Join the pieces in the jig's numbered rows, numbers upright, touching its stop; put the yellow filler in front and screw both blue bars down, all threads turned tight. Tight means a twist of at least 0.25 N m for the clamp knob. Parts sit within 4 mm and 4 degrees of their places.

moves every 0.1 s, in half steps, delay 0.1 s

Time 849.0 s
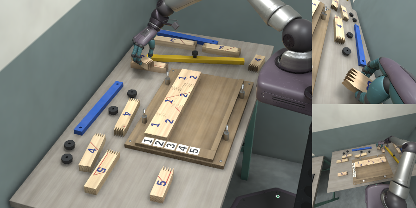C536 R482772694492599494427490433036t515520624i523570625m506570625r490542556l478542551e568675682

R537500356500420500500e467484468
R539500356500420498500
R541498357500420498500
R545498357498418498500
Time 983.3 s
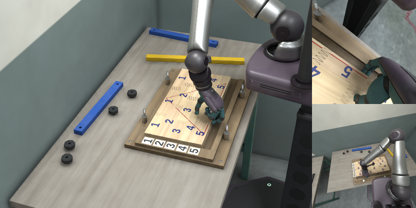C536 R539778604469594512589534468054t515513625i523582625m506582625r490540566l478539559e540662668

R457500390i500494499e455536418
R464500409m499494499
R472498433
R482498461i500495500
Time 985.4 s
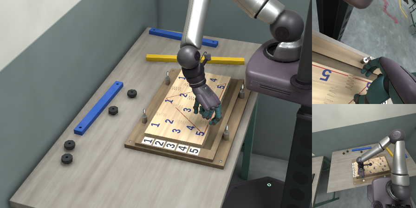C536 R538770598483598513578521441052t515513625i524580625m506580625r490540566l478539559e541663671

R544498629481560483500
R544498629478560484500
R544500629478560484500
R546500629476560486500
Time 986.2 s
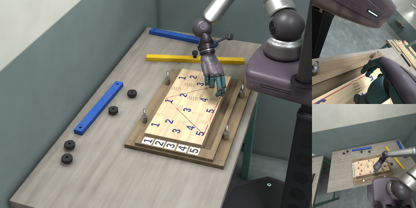C536 R552770639502600491524491403052t515513625i524580625m506580625r490540566l478539559e593669712

R548500629474560498500e700540502
R548500627476560500500e687540484
R547502623475558502500
R545504613477552502500
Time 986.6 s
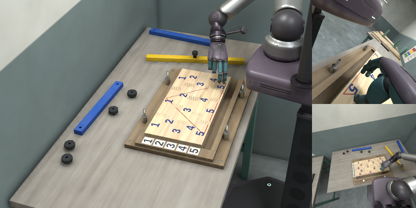C536 R560770662496597475487475404052t515513625i524580625m506580625r490540566l478539559e633677713

R536514591483542503500
R526524565488530502500
R514542537494518501500
R506552513
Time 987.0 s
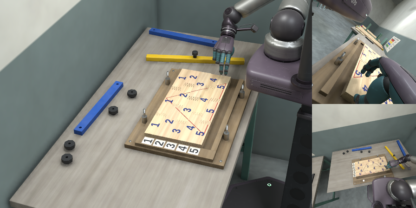C536 R565772674489594468470466411052t515513625i524580625m506580625r490540566l478539559e645681709

R497546491
R491528478
R486510473
R480502474
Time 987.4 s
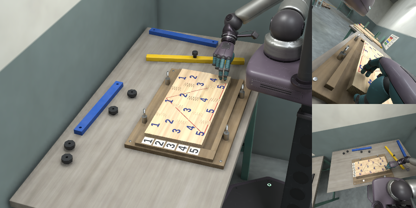C536 R564779673488594468468466412052t515513625i524580625m506580625r490540566l478539559e646687711

R467500489
R453500503
R443500515t500501500
R438500518
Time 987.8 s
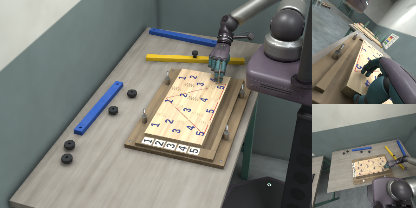C536 R559779672489594468468466412053t515512625i524580625m506580625r490540566l478539559e642688713

R438498520t499502499
R440498521t499503499
R440498521
R438500520t499503500
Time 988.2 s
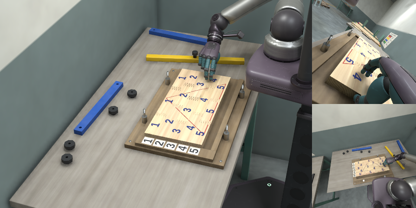C536 R549779676489594468468466412053t518512624i524580625m506580625r490540566l478539559e633690716

R434498520t493504500
R436500520
R438498518t498504500
R438500520
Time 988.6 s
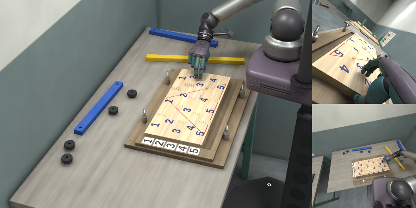C536 R539779679489594468468466412053t519512624i524580625m506580625r490540566l478539559e625692718

R434500522t490504500
R436500520t494504500
R445498517
R451498514t496505500
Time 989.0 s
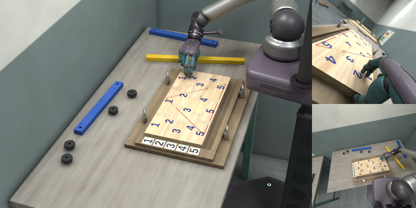C536 R529779683489594468468466412053t519512625i524580625m506580625r490540566l478539559e616694720

R464498510t490506499
R484500501
hold
Rt499505500
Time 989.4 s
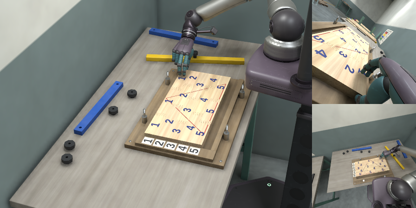C536 R524779685489594468468466412052t512513624i524580625m506580625r490540566l478539559e611696720

Rt500505500
Rt501505500
R502498500t502505500i500498500m500499500
R506498511t503517498i499492500m500493499r500500498l501501498
R508490515t504531493i499485498m500486497r500500497
R508476511t505540487i498482496m500482495r500500497l501500497
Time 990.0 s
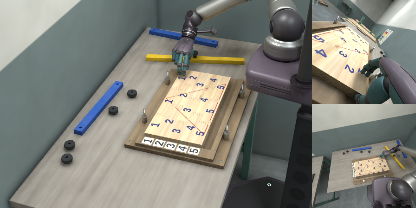C536 R524779686489594468468466412047t513515624i524577625m506578625r490540566l479539559e611696720

R507464505500498500500t501496501i501504501m500503502r500500502l500500502
R507458505502496498500t501489502i501509502r500500502l500500502
R512464524509494497500t501485503i501510502r500500502l500500502
R521476560515490494500t500494501i500503500m500503500
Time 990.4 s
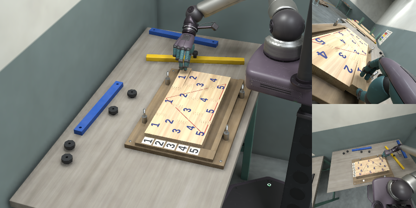C536 R525775688489594468468466411035t515522624i523573625m506572625r490540565l479539559e612693720

R530488590523486494500t499500500e490472496
R535496607528480492500i500499500
R540498618532478493500
R541498622532478493500t500501500
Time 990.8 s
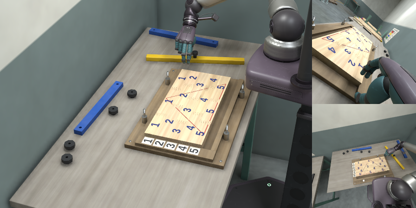C536 R529772700493597478474477406043t515517625i523576626m506575625r490540566l479539559e611688719

R538498616532480493500
R534500601527482494500
R526508575521486495500
R515520545514490498500
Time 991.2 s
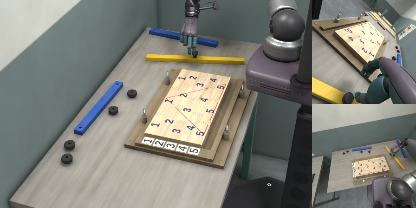C536 R535772720499600494484494401042t515518625i524575626m506575625r490540566l479539559e608684718

R509524522
R503518507504498499500
hold
hold
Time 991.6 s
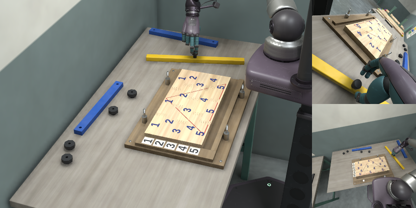C536 R537775727500600500489500401042t515518625i524575626m506575625r490540566l479539559e606685718

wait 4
R501498496
hold
hold
hold
R500506498
R500514498
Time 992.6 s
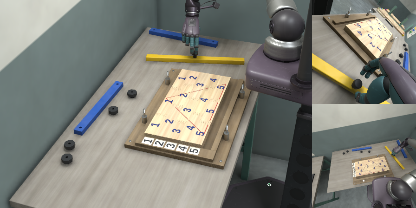C536 R537776726500600500489500401042t515518625i524575626m506575625r490540566l479539559e606685718

R500522498
R502524498
R502518498
hold
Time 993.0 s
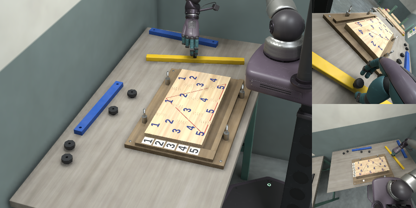C536 R537779726500600500489500401042t515518625i524575626m506575625r490540566l479539559e605687719

R501502496
hold
hold
hold
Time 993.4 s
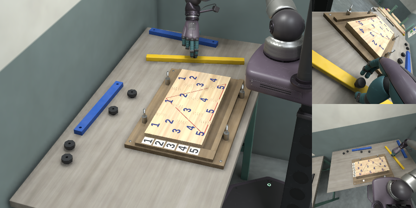C536 R537780726500600500489500401042t515518625i524575626m506575625r490540566l479539559e605687719

Rt502514500i498492501m498491501
hold
Ri498490500m499490501
Rt500506499i499492498m500492499
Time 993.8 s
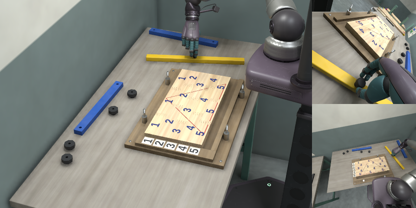C536 R537780726500600500489500401023t516529625i522568627m504567626r490540566l479539559e605687719

Rt500507499i499490498
Rt501509498i499486496
Rt501511497
Rt501514496i499486496
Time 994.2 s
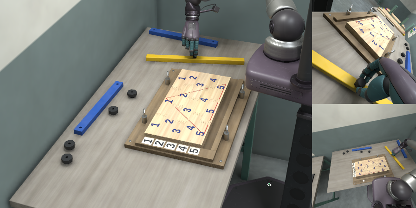C536 R537780726500600500489500401018t516530625i521565626m504561625r490540566l479539559e605687719

hold
Rt501516495
hold
hold
R500488498
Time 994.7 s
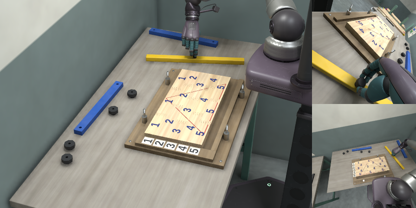C536 R537780726500600500489500401017t515531625i521565626m504561625r490540566l479539559e605687719

R500476498
R500452498e511478496
R500432498
R502418498
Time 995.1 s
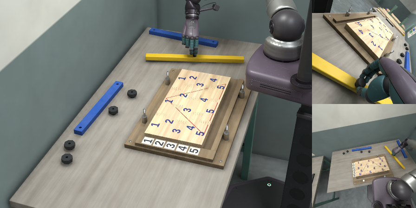C536 R537777726500600500489500401017t515531625i521565626m504562625r490540566l479539559e606686718

R502416498
R502430498
R500446498
R501468496
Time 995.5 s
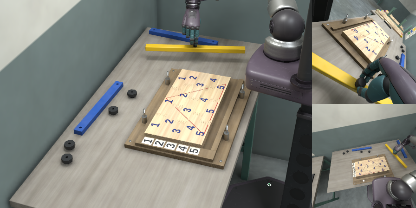C536 R537765726500600500489500401017t515531625i521565626m504562625r490540566l479539559e608679717

hold
hold
hold
R500498498
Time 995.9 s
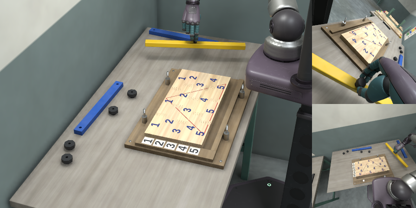C536 R537761726500600500489500401017t515531625i521565626m504562625r490540566l479539559e609677716

hold
B501496500
B503485500
B506469500
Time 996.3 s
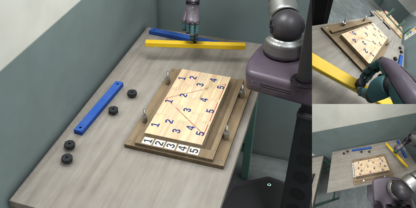C536 R537761726500600500489500401017t515531625i521565626m504562625r490540566l479539559e609677717

B509454500
B511445499
B511445499
B510452500
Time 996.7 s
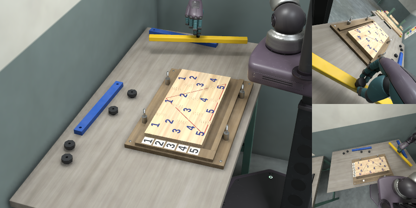C536 R542761742500600500489500401017t515531625i521565626m504562625r490540566l479539559e614677732

B508464500
B504480500
hold
hold
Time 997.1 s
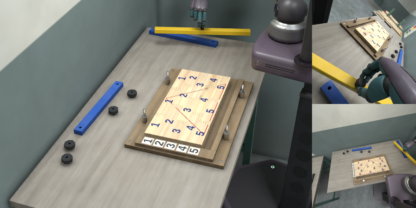C536 R548761759500600500488500401017t515531625i521565626m504562625r490540566l479539559e619677748

hold
hold
hold
hold
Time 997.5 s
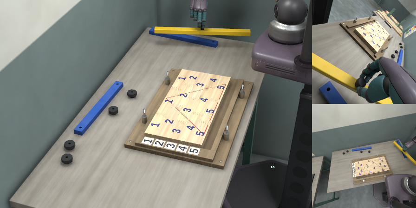C536 R547761757500600500488500401017t515531625i521565626m504562625r490540566l479539559e619677747

hold
hold
R501484496
R501472492500498500500
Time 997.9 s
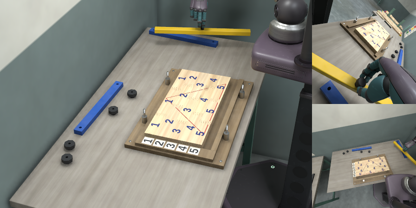C536 R547761758500600500488500401017t515531625i521565626m504562625r490540566l479539559e619677747

R503468472500492500500
R505476446500486500500
R506486410500476500500
R509492382500468500500
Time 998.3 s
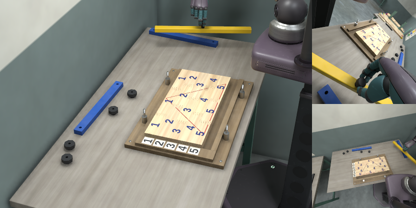C536 R548757753500600500493500400017t515531625i521565626m504562625r490540566l479539559e620674746

R510496362500462500500
R510498354500460500500
R510498350500458500500e484476489
R510496350500458500500
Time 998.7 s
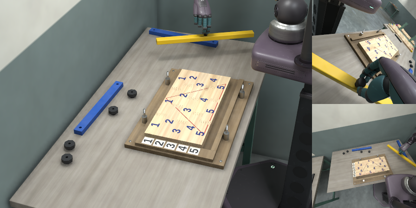C536 R549757732500600501514501401017t515531625i521565626m504562625r490540566l479539559e620668744

R512498348498458500500
R512498348498458500500
R512498348498458500500
R510498350500460500500
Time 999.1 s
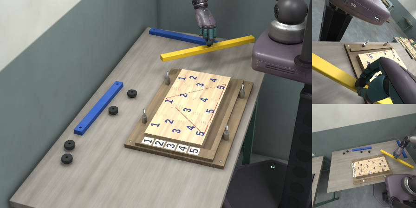C536 R551757707500600500537500407017t515531625i521565626m504562625r490540566l479539559e615664742

R512498350500460500500
R512498350500460500500
R512498350498458500500e402506478
R512498350498458500500
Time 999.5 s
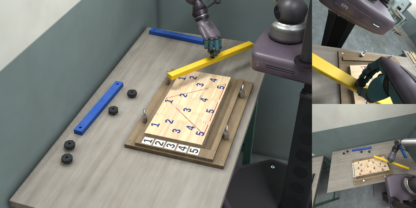C536 R552757683500600501557501418017t515531625i521565626m504562625r490540566l479539559e603662739

R510498350498458500500
R512496350498458500500
R512498350500458500500
R512498350500458500500
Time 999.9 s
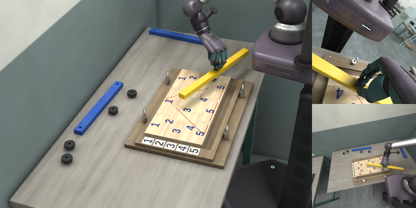C536 R554757659501600500575500434017t515531625i521565626m504562625r490540566l479539559e584663733

R512498350500458500500
R512498352498460500500
R512498362498462500500
R512502378498466502500
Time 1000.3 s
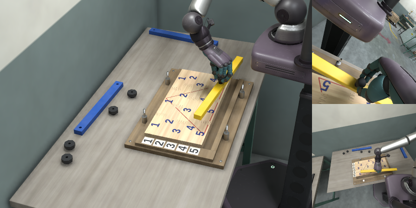C536 R555757635501600501588500453017t515531625i521565626m504562625r490540566l479539559e562665718

R510516412498476502500
R507534444498484502500
R504546474
R504548490e475538482
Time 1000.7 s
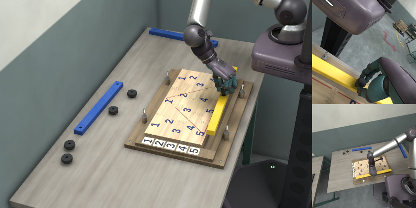C536 R556760621500600500594500465017t514531625i521565626m504562626r490540566l479539559e549669704

R504534499
hold
hold
hold
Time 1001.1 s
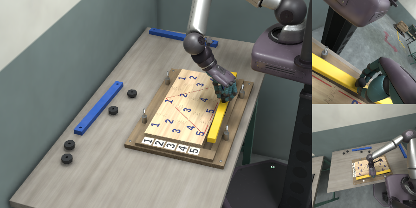C536 R556766620500600500594500466017t514531625i521565626m504562626r490540566l479539559e546674702

R502498500
hold
hold
hold
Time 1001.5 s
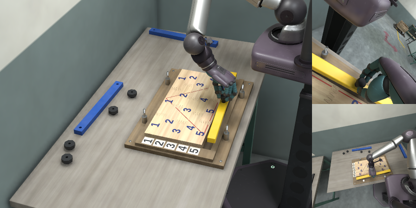C536 R556766620500600500594500466017t514531625i521565626m504562626r490540566l479539559e546674702

R504498503
hold
hold
hold
